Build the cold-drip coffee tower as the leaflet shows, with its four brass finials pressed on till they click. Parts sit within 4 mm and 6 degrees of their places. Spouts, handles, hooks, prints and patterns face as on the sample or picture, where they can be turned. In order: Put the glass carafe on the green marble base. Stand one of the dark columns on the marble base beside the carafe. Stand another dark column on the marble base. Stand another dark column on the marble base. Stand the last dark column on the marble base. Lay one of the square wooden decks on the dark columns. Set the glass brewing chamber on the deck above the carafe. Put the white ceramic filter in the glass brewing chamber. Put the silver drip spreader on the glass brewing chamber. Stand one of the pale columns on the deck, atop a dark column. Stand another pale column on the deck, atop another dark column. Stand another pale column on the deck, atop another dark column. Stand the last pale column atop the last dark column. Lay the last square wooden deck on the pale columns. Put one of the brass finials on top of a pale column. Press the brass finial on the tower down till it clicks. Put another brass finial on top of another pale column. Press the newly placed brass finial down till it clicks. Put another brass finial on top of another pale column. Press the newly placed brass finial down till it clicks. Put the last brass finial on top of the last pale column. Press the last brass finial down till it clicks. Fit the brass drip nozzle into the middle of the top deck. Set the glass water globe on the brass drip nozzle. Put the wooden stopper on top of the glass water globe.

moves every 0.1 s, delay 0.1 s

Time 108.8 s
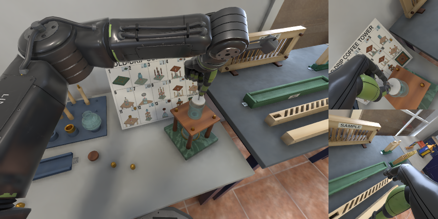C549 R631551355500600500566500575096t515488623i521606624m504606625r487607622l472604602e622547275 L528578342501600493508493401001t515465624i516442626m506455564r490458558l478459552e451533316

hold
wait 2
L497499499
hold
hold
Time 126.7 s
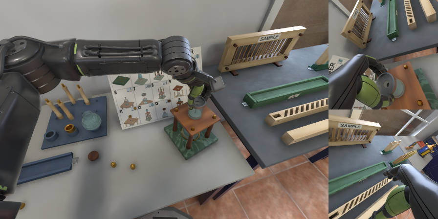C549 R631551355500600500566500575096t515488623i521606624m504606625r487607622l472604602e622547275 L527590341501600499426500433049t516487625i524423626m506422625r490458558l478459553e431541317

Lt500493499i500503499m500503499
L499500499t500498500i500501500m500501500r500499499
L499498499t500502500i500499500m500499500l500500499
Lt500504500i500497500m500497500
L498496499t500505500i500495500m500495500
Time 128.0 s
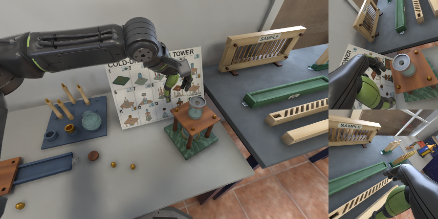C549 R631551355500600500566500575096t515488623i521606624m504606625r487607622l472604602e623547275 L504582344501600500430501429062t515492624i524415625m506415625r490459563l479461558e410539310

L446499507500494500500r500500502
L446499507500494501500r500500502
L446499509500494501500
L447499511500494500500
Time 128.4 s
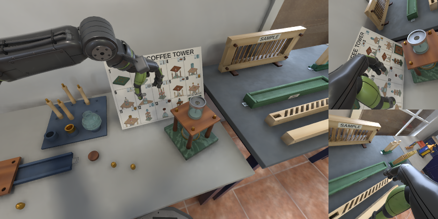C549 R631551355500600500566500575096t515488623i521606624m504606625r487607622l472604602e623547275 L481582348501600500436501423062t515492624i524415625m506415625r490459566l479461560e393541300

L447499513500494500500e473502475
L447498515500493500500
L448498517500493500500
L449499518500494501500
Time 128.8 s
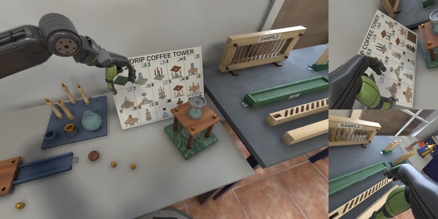C549 R631551355500600500566500575096t515488623i521606624m504606625r487607622l472604602e623547275 L459582355501600500444501417062t515492624i524415625m506415625r490459566l479461560e383543289

L449499520500494501500
L450498522500494500500
L452498525500494500500
L453499526500493500500e498500497
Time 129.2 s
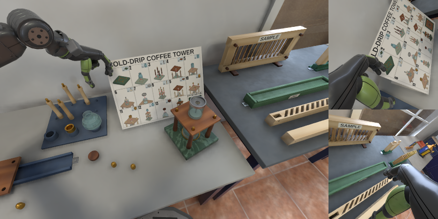C549 R631551355500600500566500575096t515488623i521606624m504606625r487607622l472604602e623547275 L437582365501600500452500412062t515492624i524415625m506415625r490459566l479461560e379545284

L454499527500493500500e500500500
L453499528501494501500e503501505
L454503528501494501500e505500507
L455508528501493501500
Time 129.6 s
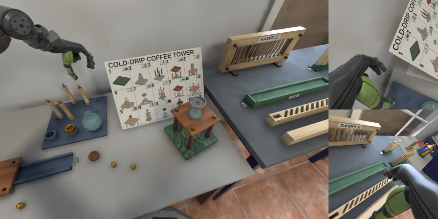C549 R631551355500600500566500575096t515488623i521606624m504606625r487607622l472604602e623547275 L417583377501600500460500408062t515492624i524415625m506415625r490459566l479461560e380545285

L458516526501494500500
L464527522501495500500
L473536516501496501500
L482540511500497501500
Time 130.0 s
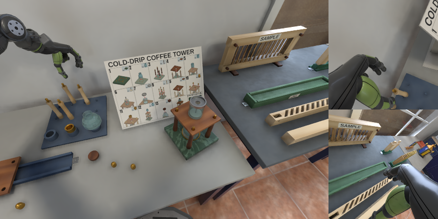C549 R631551355500600500566500575096t515488623i521606624m504606625r487607622l472604602e623547275 L402593387500600500467500405062t515492624i524415625m506415625r490459566l479461560e383550290

L491534505
L497524501501499500500
L500512499
hold
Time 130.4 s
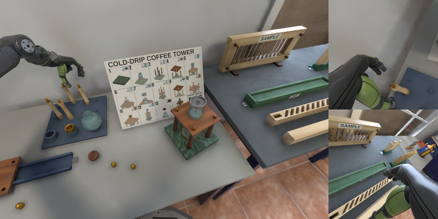C549 R631551355500600500566500575096t515488623i521606624m504606625r487607622l472604602e623547274 L400605388500600500469500405062t515492624i524415625m506415625r490459566l479461560e384554291

hold
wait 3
L501498499
hold
L501498499
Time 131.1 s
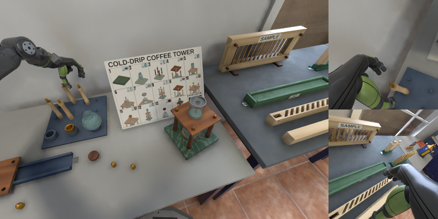C549 R631551355500600500566500575096t515488623i521606624m504606625r487607622l472604602e623547275 L400605388500600500469501405062t515492624i524415625m506415625r490459566l479461560e384554290

hold
hold
L500504498t500494500i500506500m500506500
L500509497t500488500i500512500m500512500
L499511498t500488500i500512500m500512500
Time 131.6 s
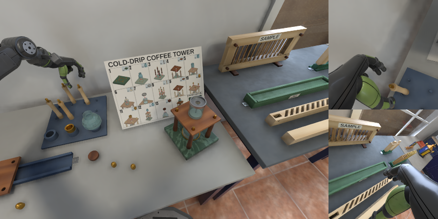C549 R631551355500600500566500575096t515488623i521606624m504606625r487607622l472604602e623547275 L400606388500600500469500405056t515489624i524418625m506418625r490459566l479461560e383555290

L499511499t500489500i500510500
L500512499t500497500i500505500m500505500
L500512499t500497500i500503500
L500511499
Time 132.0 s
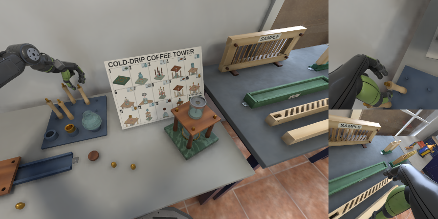C549 R631551355500600500566500575096t515488623i521606624m504606625r487607622l472604602e623547275 L400611388500600500469500405034t515478625i524430625m506429625r490459566l479461560e384558290

L500509499t500489498i499506499m500505499r500500498l500500498e502501503
L500505499t500496499i499502500m500502500r500501500l501500500
L500501499t500501500i500499500m500499500
Lr500500501l500500501
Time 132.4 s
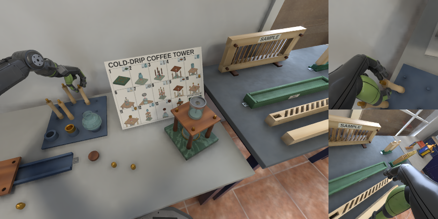C549 R631551355500600500566500575096t515488623i521606624m504606625r487607622l472604602e623547274 L400615388500600500469501405024t515472623i523433625m506433625r490460565l479461559e384558290

hold
Lt500495500i500505500m500506500
Lt500498500i500501500m500501500
Lt500492498i500503499m500503499r500500498l500500499
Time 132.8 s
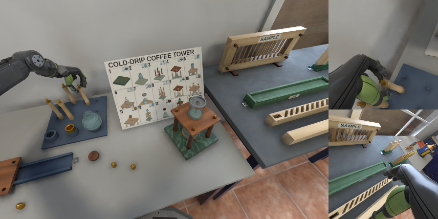C549 R631551355500600500566500575096t515488623i521606624m504606625r487607622l472604602e623547274 L400616388500600500469500405023t515472624i524434625m506434625r490460566l479461560e384558290

Lt500496500i500504500m500504500r499500500l501500500
Lt500498501i500503501m500504501
Lt500499501i500503501m500504501r500500501l500500501
Lt500497500i500505500m500505500
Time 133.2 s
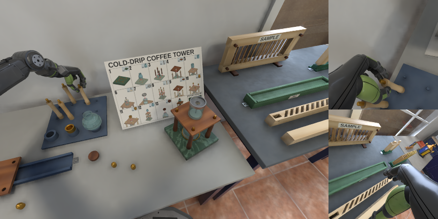C549 R631551355500600500566500575096t515488623i521606624m504606625r487607622l472604602e623547274 L400615388500600500469501405017t515469624i524437626m506437626r490460566l479461560e384558290

Lt500496499i500503499m500502499
Lt501488496i499505498m500505497r500500497l500500497
Lt502480493i498507497m500507496l501500497
L500497499i498508497m500508496r500500497
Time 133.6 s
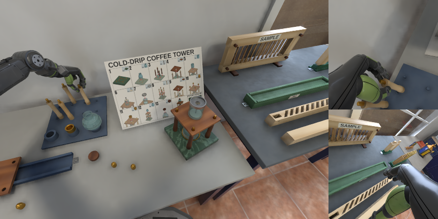C549 R631551355500600500566500575096t515488623i521606624m504606625r487607622l472604602e623547274 L400615388500600500469500405013t516467624i524439625m506439625r490460564l479461558e384558290

L500491499i498510497m500509496r500500497l501499497
L500482499
L502470497i499510497r500500497l500500498
L506461495500501500500t501482494r500500497l500500498
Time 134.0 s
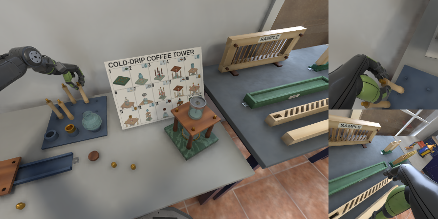C549 R631551355500600500566500575096t515488623i521606624m504606625r487607622l472604602e623547274 L401609388500600501469501405013t516466624i524439625m506439625r490460561l479460555e383556290

L513456491500502500500
L521454487500503500500r500499498l500499498
L529458482500505500500e495482493
L535465478499506500500
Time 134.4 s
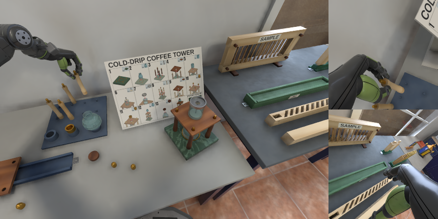C549 R631551355500600500566500575096t515488623i521606624m504606625r487607622l472604602e623547274 L409590383500600501465501406012t516466624i524439625m506439625r490459558l478459552e381549287

L540474475499506500500r499499499l500499499
L544479474500506500500
L544482473500506500500
L545484473499507499500r500499499l500500499
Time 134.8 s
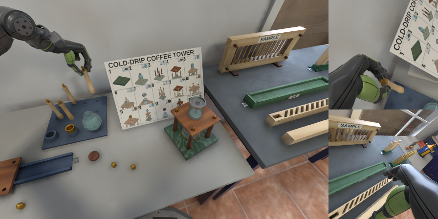C549 R631551355500600500566500575096t515488623i521606624m504606625r487607622l472604602e623547274 L427581372499600501457500410012t516466624i524439625m506439625r490459557l478458552e379546285

L545485474499507499500e504492504
L546486474500507500500e506489506
L546485475500506500500e508488508
L547484476500506499500
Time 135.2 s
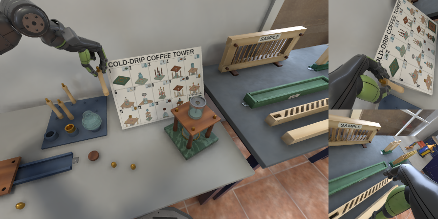C549 R631551355500600500566500575096t515488623i521606624m504606625r487607622l472604602e623547275 L447574362500600501448500415012t516466624i524439625m506439625r490458556l478459551e381541287

L547485477499507500500
L548485479499507500500
L549485481500507500500
L549485482500507499500
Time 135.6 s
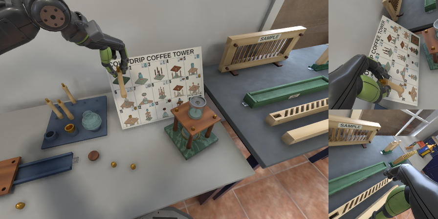C549 R631551355500600500566500575096t515488623i521606624m504606625r487607622l472604602e623547275 L468568353500600500440500420012t516466624i524439625m506439625r490458556l478459551e389536294

L549485483500506499500e528484520
L549484484500506500500e530482519
L549484486500506500500e534484520
L550485487500507499500e537486519
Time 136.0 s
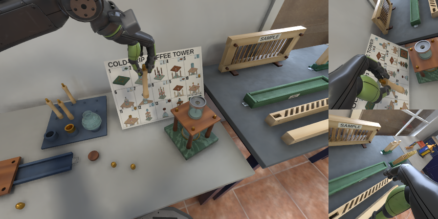C549 R631551355500600500566500575096t515488623i521606624m504606625r487607622l472604602e623547275 L489562346500600500433500426012t516466624i524439625m506439625r490458556l478459551e402530303

L550485489500507499500
L550485490500506499500
L550484491501506499500
L551485492501507500500
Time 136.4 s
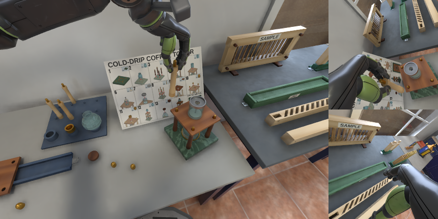C549 R631551355500600500566500575096t515488623i521606624m504606625r487607622l472604602e623547275 L511556342500600500426500433012t516466624i524439625m506439625r490458556l478459551e419524309

L551487492500507500500e548489508
L551492491500506499500e548491505
L550502491501505499500e546497504
L546514492501505499500e543506505
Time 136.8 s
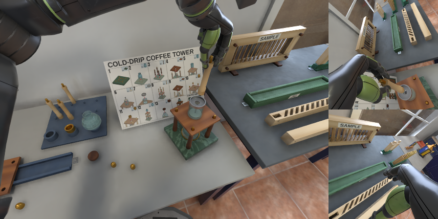C549 R631551355500600500566500575096t515488623i521606624m504606625r487607622l472604602e622547275 L534553339500600500420500440012t516466624i524439625m506439625r490458556l478459551e439521312

L534528495500503500500e531512505
L521537497500502500500
L509533498
L502524498
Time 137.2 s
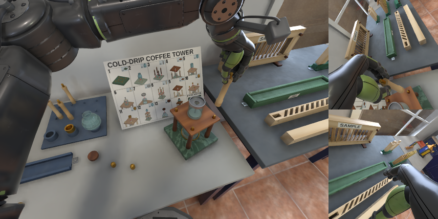C549 R630551355500600500566500575096t515488623i521606624m504606625r487607622l472604602e622547275 L545567337499600500418499443012t516466624i524439625m506439625r490458556l478459551e448527314

L499511498
hold
L499499499
hold
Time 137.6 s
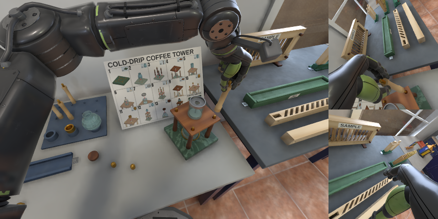C549 R631551355500600500566500575096t515488623i521606624m504606625r487607622l472604602e622547275 L545570337500600500418500443012t516466624i524439625m506439625r490458556l478459551e448529315

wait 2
L498499499
hold
L498499499
hold
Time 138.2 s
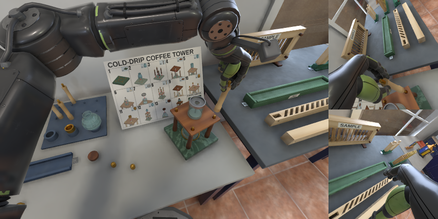C549 R631551355500600500566500575096t515488623i521606624m504606625r487607622l472604602e622547275 L545571337500600500418500443012t516466624i524439625m506439625r490458556l478459551e447529315

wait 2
L497504498500500498500
L496509497
L496511497499500498500
L497511498499500498500
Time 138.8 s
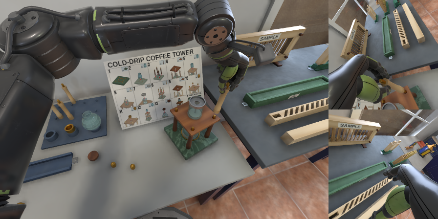C549 R631551355500600500566500575096t515488623i521606624m504606625r487607622l472604602e622547275 L544573337502600500418501443012t516466624i524439625m506439625r490458556l478459551e445531316

L498510499
L499508499
L499507498
L499508498
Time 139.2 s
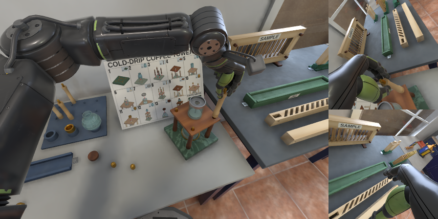C549 R631551355500600500566500575096t515488623i521606624m504606625r487607622l472604602e622547275 L544578337503600499418502443012t516466624i524439625m506439625r490458556l478459551e444534316

L499508499
L499508500e501501500
hold
L498503499
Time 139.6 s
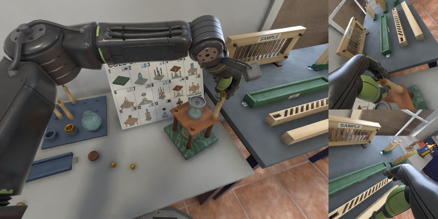C549 R631551355500600500566500575096t515488623i521606624m504606625r487607622l472604602e622547275 L544580337504600499418503443012t515466624i524439625m506439625r490458556l478459551e444534317

hold
hold
L499501499t501491498i499505499m500504499
L499499499t499500500i500501500m500501500
L498498499t500502500i500498500m500498500
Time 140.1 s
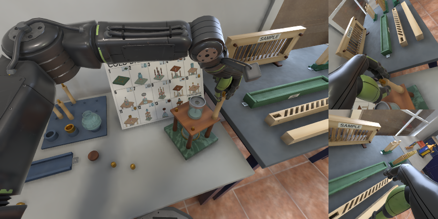C549 R631551355500600500566500575096t515488623i521606624m504606625r487607622l472604602e622547275 L544580337503600499418502443014t515467624i524439626m506439625r490458556l478459551e444534316

L498496499t500504500i500496500m500496500
L498489498t500506500i500492500m500492500r500501502l500501501
L499482498t500506500i499493500m500493500r500503503l501503503
L498476499i499496500m500497500r500501506l501502505
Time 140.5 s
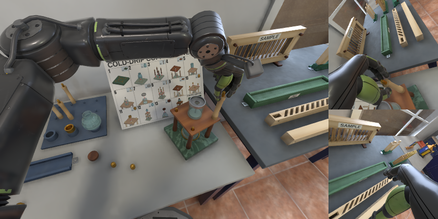C549 R631551355500600500566500575096t515488623i521606624m504606625r487607622l472604602e622547275 L543578336503600499418502443025t515473624i524433626m506433625r490459557l478459551e444533316

L496473499r500500504
L482474502501499500500r500500503
L466479505500498500500r500500502l500499503
L453491507500497500500r500500502l500500504e461497496
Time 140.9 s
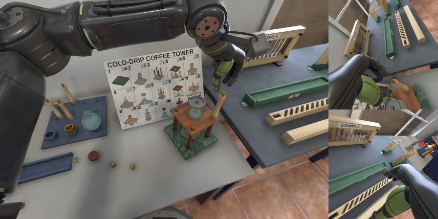C549 R631551355500600500566500575096t515488623i521606624m504606625r487607622l472604602e622547275 L536566338503600500419502442029t515475624i524431626m506431625r490460563l478461557e438528315

L447503508500496500500r500500502l500500502e455501494
L445509508500494500500r500500502l501500501
L446510508500493501500r500500502
L447510508499493501500
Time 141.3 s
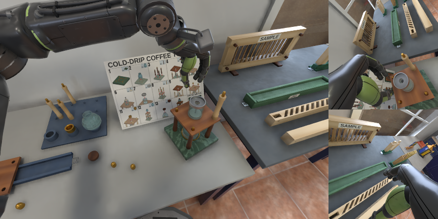C549 R631551355500600500566500575096t515488623i521606624m504606625r487607622l472604602e623547275 L514569342503600500424502436030t515475624i524431626m506431625r490460565l479461559e418530311

L447510508499493501500
L446510508500493501500e460509482
L445511508500493501500e460509479
L445510509500493500500e463509477
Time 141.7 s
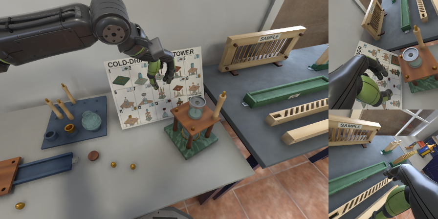C549 R631551355500600500566500575096t515488623i521606624m504606625r487607622l472604602e623547275 L494573345502600500430502429030t515475624i524431626m506431625r490460566l479461559e404534306

L446510509500493500500
L446510508500493501500
L446509508500493501500
L446510509500492500500
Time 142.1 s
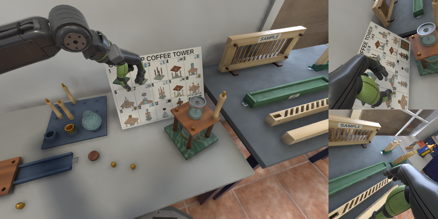C549 R631551355500600500566500575096t515488623i521606624m504606625r487607622l472604602e623547275 L468579350502600500439501421030t515475624i524431626m506431625r490460566l479461559e386540292

L446510509500492500500
L446510508500493501500
L446510508500493501500e482505474
L446510509500493501500
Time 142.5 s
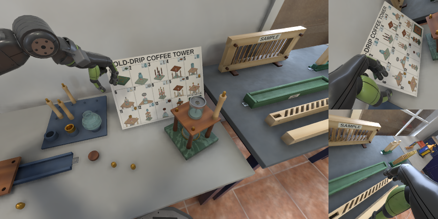C549 R631551355500600500566500575096t515488623i521606624m504606625r487607622l472604602e623547275 L445583354501600500448501415030t515475624i524431626m506431625r490460566l479461559e376544281

L446509509500493500500
L447510508500493500500
L446510509500493501500
L446510509500493501500
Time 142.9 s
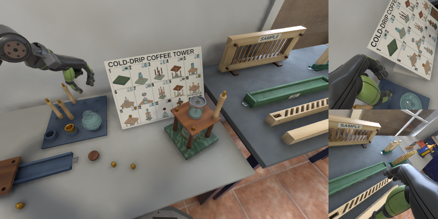C549 R631550355500600500566500575096t515488623i521606624m504606625r487607622l472604602e623547275 L422588358501600500457501410030t515475624i524431626m506431625r490460566l479461559e371547272

L447510509500493500500
L447510508500493500500
L448512508500494501500e498501494
L453518507501495501500e498502496
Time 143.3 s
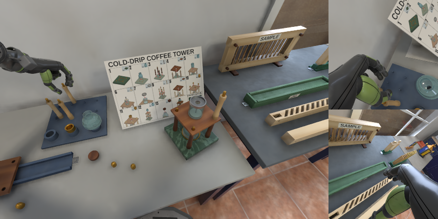C549 R631551355500600500566500575096t515488623i521606624m504606625r487607622l472604602e623547275 L399593362501600500466500406030t515475624i524431626m506431625r490460566l479461559e370549267

L462524506e499505499
L476526503500498500500e500506501
L490521501
L498512500
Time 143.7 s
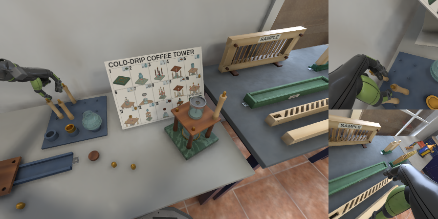C549 R631551355500600500566500575096t515488623i521606624m504606625r487607622l472604602e623547275 L388604364501600500469500405030t515475624i524431626m506431625r490460566l479461559e370551267

hold
hold
hold
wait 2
L502499499
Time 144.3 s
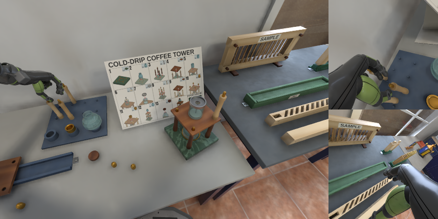C549 R631551355500600500566500575096t515488623i521606624m504606625r487607622l472604602e623547275 L388605364501600500469500405030t515475624i524431626m506431625r490460566l479461559e370552267

hold
hold
hold
L500505499
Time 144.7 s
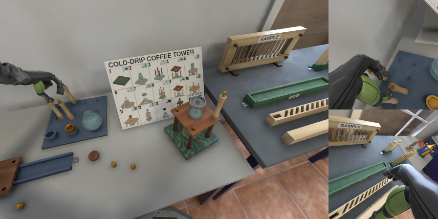C549 R631551355500600500566500575096t515488623i521606624m504606625r487607622l472604602e623547275 L389605364501600500469500405030t515475624i524431626m506431625r490460566l479461559e370552267

L499511498
L499517498
L500518499
L501516499
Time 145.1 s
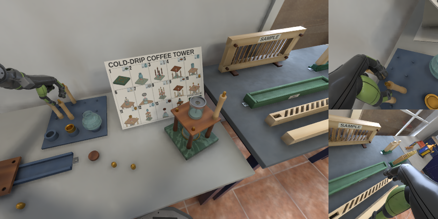C549 R631551355500600500566500575096t515488623i521606624m504606625r487607622l472604602e623547275 L388612364501600500469500405030t515475624i524431626m506431625r490460566l479461559e370553267

L500511499
L500506499
L500501499
hold
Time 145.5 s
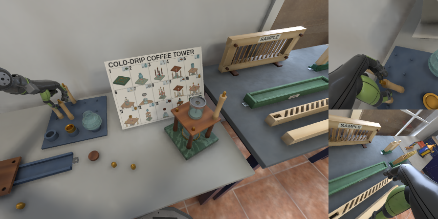C549 R631551355500600500566500575096t515488623i521606624m504606625r487607622l472604602e623547275 L388615364501600500469500405030t515475624i524431626m506431625r490460566l479461559e370554267

hold
Lt500490500i500511500m500510500
Lt500496500i500503500m500501500
Lt500497500i500504499m500503500
Lt500496500i500504500m500505500
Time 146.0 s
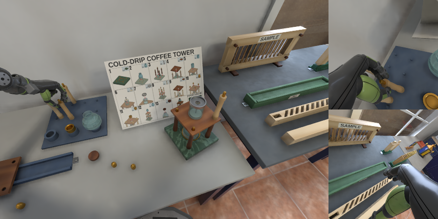C549 R631551355500600500566500575096t515488623i521606624m504606625r487607622l472604602e623547275 L388615364501600500469500405020t515470624i524436625m506435625r490460566l479461559e370554267

Lt500496500i500505500m500504500
Lt500496500m500504500
Lt500493498i499502499m500503499r500500499
Lt501486495i499506498m500506497r500500497l500500498
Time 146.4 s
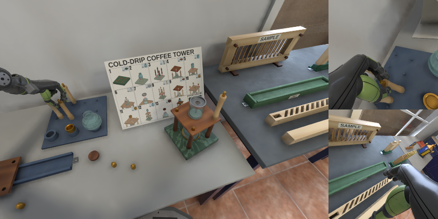C549 R631551355500600500566500575096t515488623i521606624m504606625r487607622l472604602e623547275 L388615364501600500469500405015t515469625i524439626m506438626r490460566l479461559e370554267

Lt502480493i499509497m499509496
Lr500500497l501500497
L500495499i498511496m500510495r500500497
L500487499m500510496r500500497l501499498
